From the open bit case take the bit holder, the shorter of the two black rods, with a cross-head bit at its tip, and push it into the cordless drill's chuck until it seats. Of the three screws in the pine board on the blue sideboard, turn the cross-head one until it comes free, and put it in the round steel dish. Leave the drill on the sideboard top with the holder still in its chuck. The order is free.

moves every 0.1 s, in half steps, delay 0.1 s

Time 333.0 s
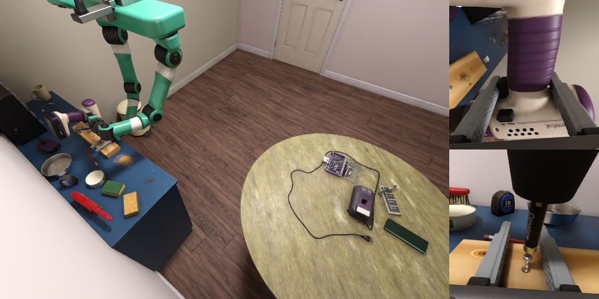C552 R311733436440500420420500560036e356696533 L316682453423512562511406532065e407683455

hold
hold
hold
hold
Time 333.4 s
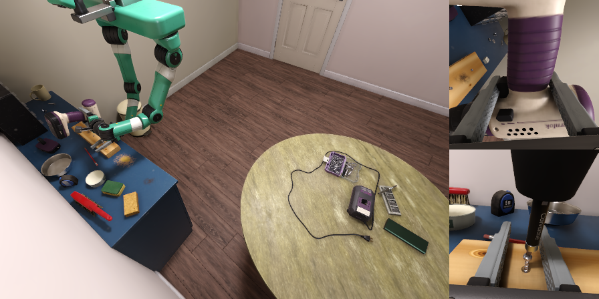C552 R311733436440500420420500560036e356696533 L316682453423512562511406532065e407683455

hold
hold
hold
hold
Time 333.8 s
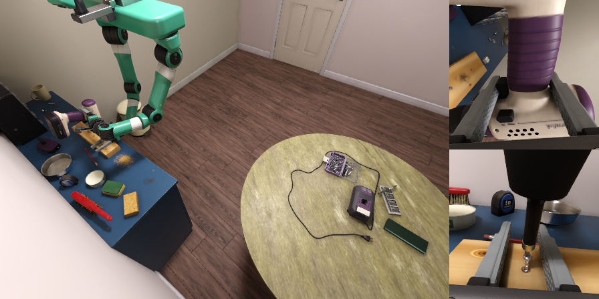C552 R311733436440500420420500560036e356696533 L316682453423512562511406532065e407683455

hold
hold
hold
hold
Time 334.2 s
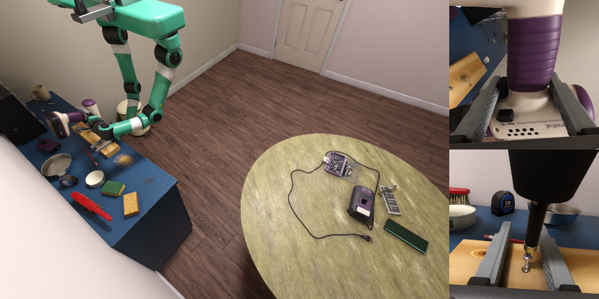C552 R311733436440500420420500560036e356696533 L316682453423512562511406532065e407683455

hold
hold
hold
hold
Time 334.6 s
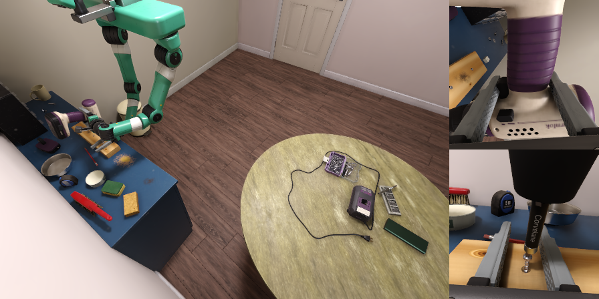C552 R311733436440500420420500560036e356696533 L316682453423512562511406533065e407683455

hold
hold
hold
hold
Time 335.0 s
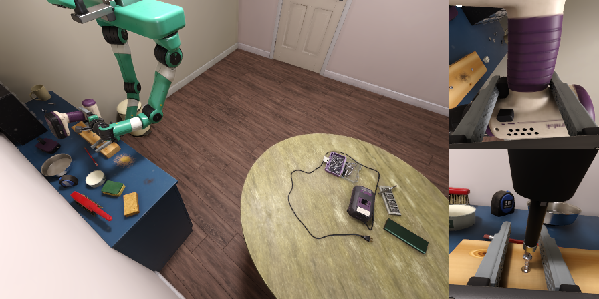C552 R311733436440500420420500560036e356696533 L316682453423512562511406532065e407683455

hold
hold
hold
hold
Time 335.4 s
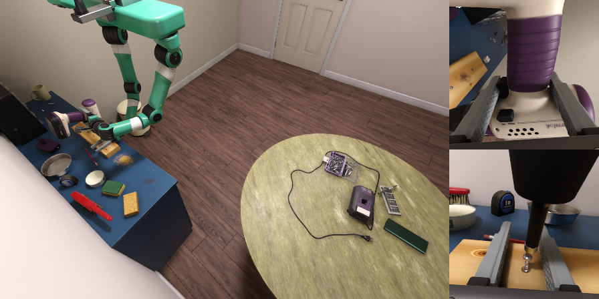C552 R311733436440500420420500560036e356696533 L316682453423512562511406533065e407683455

hold
hold
hold
hold
